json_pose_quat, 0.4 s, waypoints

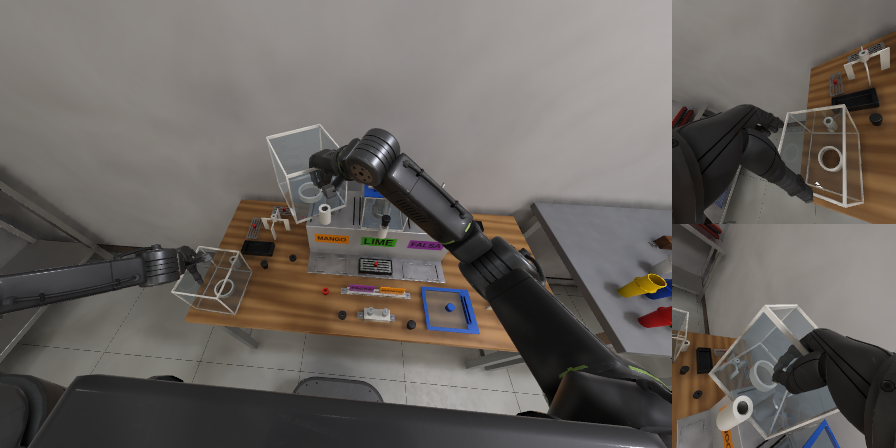R 538 80 475, 19 19 -96, 69 67 26, 0, tips 14 35 103, 18 45 105, 2 42 104, -10 40 102, -23 41 91. L 401 430 253, 0 0 -100, -80 -60 0, 81, tips 13 10 103, 18 -89 104, 3 -90 105, -11 -90 102, -24 -88 86. Base. Head 5 52. Camera 130 8 845, 61 5 -79, 8 -100 0
{"right": {"position": [0.538, 0.080, 0.475], "rotation": [0.051, 0.387, 0.912, 0.124], "gripper": 0.000, "thumb": [0.014, 0.035, 0.103], "index": [0.018, 0.045, 0.105], "middle": [0.002, 0.042, 0.104], "ring": [-0.010, 0.040, 0.102], "little": [-0.023, 0.041, 0.091]}, "left": {"position": [0.401, 0.430, 0.253], "rotation": [0.001, -0.895, 0.445, 0.001], "gripper": 0.081, "thumb": [0.013, 0.010, 0.103], "index": [0.018, -0.089, 0.104], "middle": [0.003, -0.090, 0.105], "ring": [-0.011, -0.090, 0.102], "little": [-0.024, -0.088, 0.086]}, "base": [0.000, 0.000, 0.000], "head": [0.079, 0.904]}

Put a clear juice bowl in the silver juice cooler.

{"right": {"position": [0.587, 0.071, 0.511], "rotation": [0.076, 0.530, 0.836, 0.118], "thumb": [0.017, 0.074, 0.074], "index": [0.016, 0.022, 0.091], "middle": [0.004, 0.032, 0.098], "ring": [-0.009, 0.035, 0.099]}, "left": {"position": [0.400, 0.430, 0.254]}}
